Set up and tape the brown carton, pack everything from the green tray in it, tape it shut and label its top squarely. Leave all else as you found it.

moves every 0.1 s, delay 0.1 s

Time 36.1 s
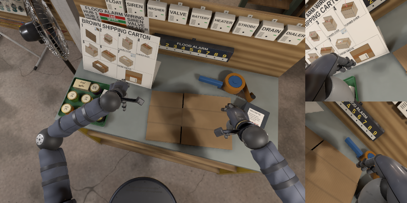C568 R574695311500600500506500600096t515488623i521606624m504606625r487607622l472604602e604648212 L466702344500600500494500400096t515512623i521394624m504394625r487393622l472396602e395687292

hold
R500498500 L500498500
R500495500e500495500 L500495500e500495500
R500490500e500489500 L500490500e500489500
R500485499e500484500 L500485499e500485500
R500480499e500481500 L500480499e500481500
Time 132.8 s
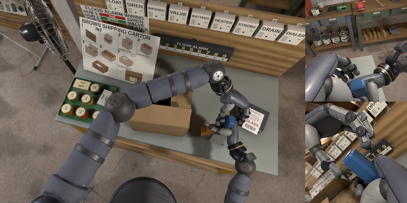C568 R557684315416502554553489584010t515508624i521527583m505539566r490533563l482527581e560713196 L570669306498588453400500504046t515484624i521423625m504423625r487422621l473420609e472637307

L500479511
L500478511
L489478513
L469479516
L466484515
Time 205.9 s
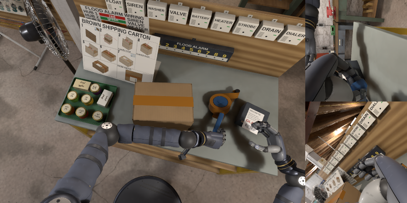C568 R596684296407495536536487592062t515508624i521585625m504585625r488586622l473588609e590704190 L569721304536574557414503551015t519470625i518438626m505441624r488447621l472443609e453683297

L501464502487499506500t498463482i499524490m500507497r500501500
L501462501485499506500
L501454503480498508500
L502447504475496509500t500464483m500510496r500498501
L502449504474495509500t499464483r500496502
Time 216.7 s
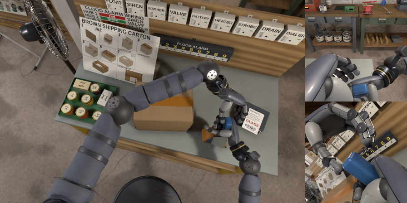C568 R555685312410506543543492590005t515510624i519522590m506537567r491532564l485528590e582709193 L569668307504582443400500493046t515484625i521422626m504423625r488422622l473420610e470643307

L496479514
L480480514
L462480514
R499495500 L456482513e461496513
R499489500e509495501 L459485512e465495510
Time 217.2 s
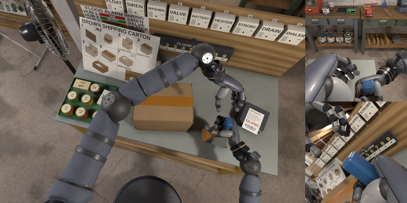C568 R555685312410506544543492590005t515510624i519522590m506537567r491532564l485528590e582709193 L561657314504582443400500493046t515484625i521422626m504423625r488422622l473420610e466638309

R500484500 L463485510500501500500
R501484499 L466486508
R501489499 L478490505
R500496499499500499500
hold
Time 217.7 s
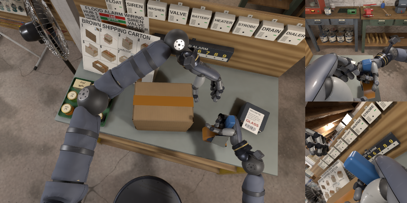C568 R555679312410505544543492590005t515510624i519522590m506537567r491532564l485528590e585707194 L543650320504582443400500493046t515484625i521422626m504423625r488422622l473420610e450637313

hold
hold
hold
hold
hold
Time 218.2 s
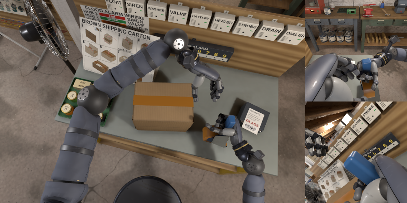C568 R555679312410506544543493590005t515510624i519522590m506537567r491532564l485528590e586707194 L543650320504582443400500493046t515484625i521422626m504423625r488422622l473420610e450637313

L500499499
hold
hold
hold
Lt503498500i500497500m500499500
Lt527485499i501485499m500489502r500496500
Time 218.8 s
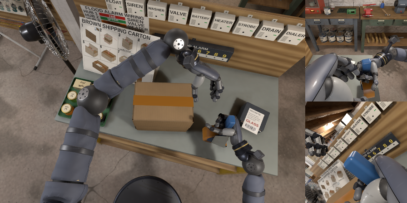C568 R555679312410506544543493590005t515510624i519522590m506537567r491532564l485528590e586707194 L543649320504582443400500493046t515484625i521422626m504423625r488422622l473420610e450636313

Lt548463487i503457489m500467501r499484502l497493499
Lt549443470i505446478m500444491r497456493l493478492
Lt523434456i504457477m500443480r495443479l490468485
Lt495445460r496454476l491470482
Lt485467475i501491492m500484488l494479484
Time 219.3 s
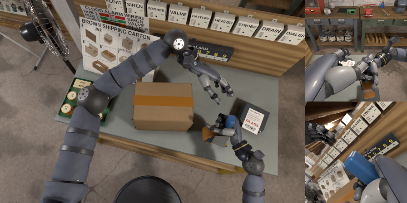C568 R555679312410506544543493590005t515510624i519522590m506537567r491532564l485528590e586707194 L543649320504582443400500493041t572419590i526365605m504361615r484370611l464394599e450636313

Lt488487490i501494495m500491492r499492492
Lt493496499i501495496m500494494r500497497l499495494
R503490502497496503500 L502505502503497499500m500495495
R509471507491487511500 L508514508509490498500i500499498r500499499
R513456513486481517500 L511522513513485498500i500500499
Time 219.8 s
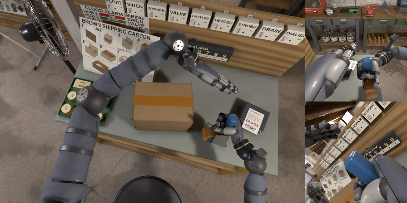C568 R556676312408502539539497592005t515510624i519522590m506537567r491532564l484528590e587706195 L544651321507584446401501489029t556396574i527356597m504347602r482355598l460378585e450637313

R515449517482481519500 L511526513514484497500t501500500
R513448520479485518500 L508525509515484497500i500501500e480505501
R509449523476490516500 L505523504515485497500i500501500e480499501
R504452526474496512500 L502522499514486497500i500501500
R499455529473503506500 L499521495512487497500t499500500i500496495
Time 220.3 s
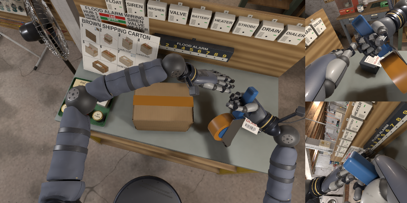C568 R562648322404478516506540591005t515510624i519522590m506537567r491532564l485528590e600691219 L549665327523594475408512463027t557396574i526361603m504346602r482355597l460378585e440639314

R493459530475508500500 L497520492511488497500
R488462528478513493500i500499498m499503497r499503497 L495519490510490498500
R486462524485517485500i500498496r498503497 L494518488509491498500
R486460517496520477500i500498495r498502496 L494518486508491498500
R487459509507520473500i501498495m500503497r498502496 L493518484508491499500
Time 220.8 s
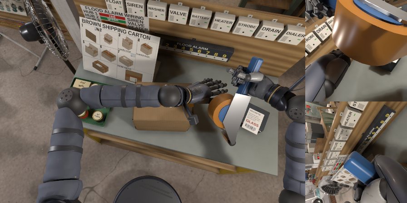C568 R558628338409498542531566569004t515510624i519521587m505538567r490533564l484528590e608664237 L548676323530595498418525448028t556396574i526360601m504346602r482355597l460378585e432641313

R490459502517518473500i501499496r499502495 L493517482509491499500
R494459496524516474500i500499497m501503497r500502495 L493518481509491499500
R496460492527514477500 L493519481508491499500
R497462489528511481500 L493518481507492498500
R498465487528510484500 L493518480507492498500e506518496
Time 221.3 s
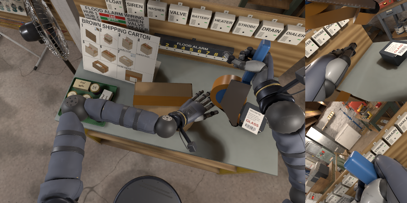C568 R555607339431513571572513568004t515510624i519520584m506538566r490533563l484528590e609651242 L544686314531593518429536440028t556396574i526360601m504346602r482355597l460378585e432652312

R498472489522508488500 L494514484506494499500e508514496
R498485494511504494500 L497507491504497500500
L499502498
hold
Rm499503497r500503498
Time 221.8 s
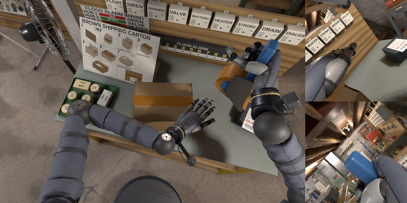C568 R554597336439502579578485561005t515510624i519520584m506538566r490532563l484528590e608653241 L542691309531591527434541437028t556396574i526360601m504346602r482355597l460378585e434659310

R500499499m499503496r501504498
hold
R500498498499500500500m500502495
Rr500503496
R500499499m501502495r499502495
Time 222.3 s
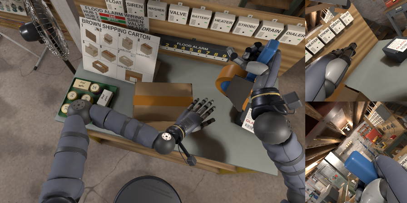C568 R555597336439502579578486561005t515510624i519520584m505538566r491534564l484528590e608653241 L542691309531591527434541437028t556396574i526360601m504346602r482355597l460378585e434659310

hold
hold
hold
B500500506
B500500519
R498499500 B500500534
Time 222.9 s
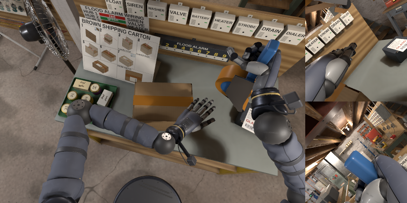C568 R554597336439502579578486561004t515510624i519520584m506538565r491533563l484528590e608653242 L541691310531591527434541437028t556396574i526360601m504346602r482355597l460378585e433659310

B500500547
R495499501 L496500501 B500500558
B500500566
B500500571
R499498499 B500500573
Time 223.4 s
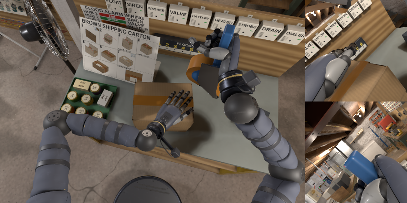C568 R526597347425502566565486575004t515510624i519520584m506538565r491533563l484528590e597653264 L518691318525591532447541426028t556396574i526359601m504346602r482355597l460378585e413659298

B500500572
B500500567
B500500560
Li500501500 B500500550
R503499498 Li501497496 B500500537
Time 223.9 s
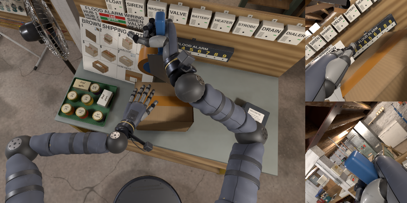C568 R485597352410502544544486589004t515510624i519520584m506538565r491533563l484528590e575653291 L485691322516591538468541415028t556396574i526359601m504346602r482355597l460378585e388659276

L502499499 B500500523
B500500510
R504499500 L503499500
R503499500 Li500497496
Li500501500
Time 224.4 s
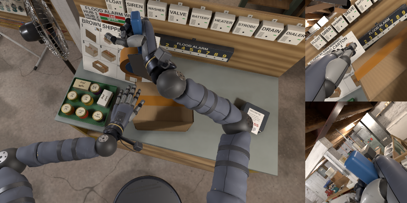C568 R473597351407502537537486592004t515510624i519520584m506538565r491533563l484528590e568653297 L476691322513591539475541412028t556396574i527359601m504346602r482355597l460378585e383659268

L499500499i500497496
hold
hold
hold
Li500501500
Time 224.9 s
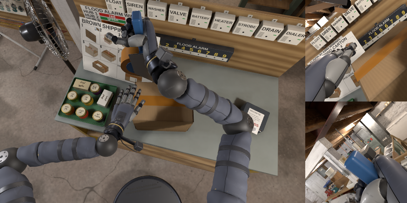C568 R474597351407502537537486592004t515510624i519520584m506538565r491533563l484528590e568653297 L476691322513591539475541412028t556396574i526359600m504346602r482355597l460378585e383659268

Li500497496
hold
Re510488499
Re519475497
Re520470496
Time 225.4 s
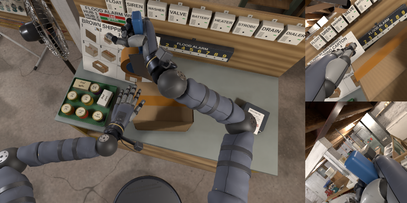C568 R474597352407502537537486592004t515510624i519520584m506538565r491533563l484528590e569652297 L476691322513591539475541412028t556396574i526359600m504346602r482355597l460378585e383659268

Re519469495 Li500501500
Re518469494 Li501497496
Re515469494
Re513471493
Re510471493 Li500497496
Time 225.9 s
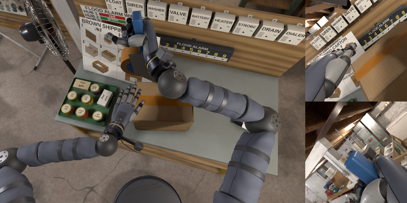C568 R474597352407501537537486592004t515510624i519520584m506538565r491533563l484528590e579636294 L476690322513591539475541412028t556396574i527359601m504346602r482355597l460378585e383658268

Re507476494 Li500501500
Li500497496
hold
hold
R500499500 L523502501
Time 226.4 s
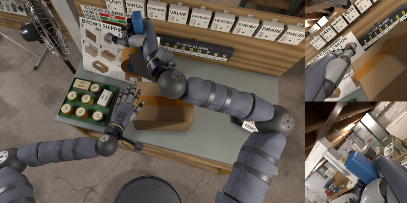C568 R474597351407502537537486592004t515510624i519520584m506538565r491533563l484528590e582627292 L476691322513591539475541412028t556396574i526359601m504346602r482355597l460378585e383659268

R500499500499501499500 L547504502i500501500e544507523
Re498505502 L558504503500501500500i500498497
R503499501499501500500 L558504504
R501499501499501500500 L556505503
R499498499500502499500 L554504502i501496495e554505510
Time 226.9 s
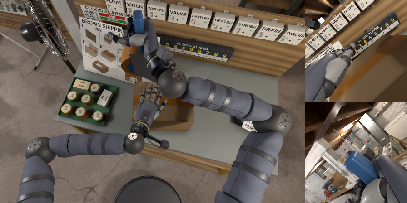C568 R475597352408502539538487592004t515510624i519520584m506538565r491533563l484528590e581629293 L501693324513591538474541412028t556396574i526360601m504346602r482355597l460378585e404662277

L554504502e554501507
R496499499499501499500 L551504502501501500500e550501503
R479504498499501498500 L533504501e530502500
R460509496499500496500 L511503500i500501500
R454512495500500496500 L497501500500500499500i500497496
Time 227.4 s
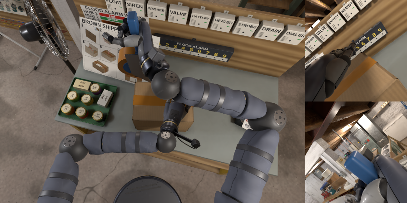C568 R469598352409503540540487591004t515510624i519520584m506538565r491533563l484528590e577629295 L526695325513591539473541413028t556396574i527359601m504346602r482355597l460378585e430663280

R460512495500500496500e467513514 L495500500
R468512495499500497500e471513511
R474511496499500497500e474505508
R474514496500500497500e474503507 L503503499e500501499
R470517496500500496500e474503506 L500506499i500501500
